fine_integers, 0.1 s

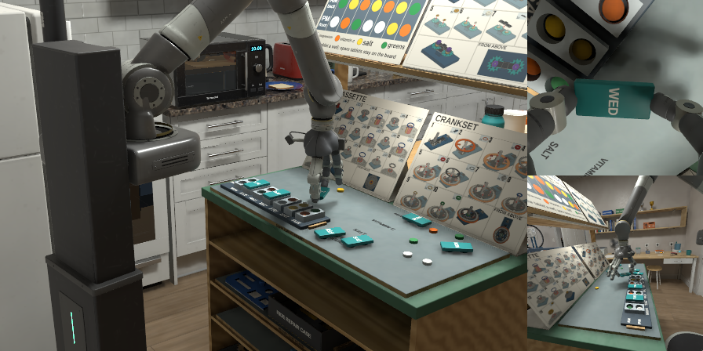R 564 -90 82, 0 0 -100, 89 45 0, 67, tips 0 -48 176, 30 100 174, 0 42 175, -30 98 175. Base. Camera -734 -1243 702, 65 69 -32, 73 -68 0
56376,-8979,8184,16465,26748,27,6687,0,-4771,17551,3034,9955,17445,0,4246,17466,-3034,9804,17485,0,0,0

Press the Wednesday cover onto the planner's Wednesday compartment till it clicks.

54968,-3013,8250,19177,24914,26,5204,0,-1821,16929,3034,9694,17524,0,165,15911,-3034,9410,17580,-10,1,2
